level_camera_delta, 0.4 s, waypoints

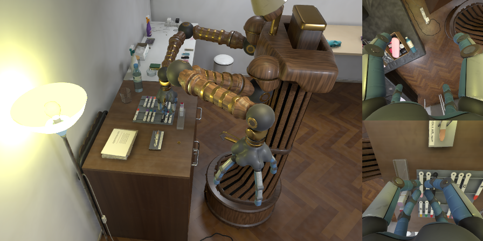R -84 1122 1341, 4 100 -1, -63 3 78, 21, tips 0 -21 178, 20 0 177, 0 20 177, -19 0 177. L 235 807 600, 0 100 0, -21 0 98, 195, tips 0 110 179, 110 0 179, 0 -110 179, -110 0 179. Base. Camera 2062, 0 67 74, 100 0 0

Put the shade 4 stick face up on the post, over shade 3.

R512532530500500498506t500498501i503500501m500503501r496500502 L500500499500501501500 B500500500
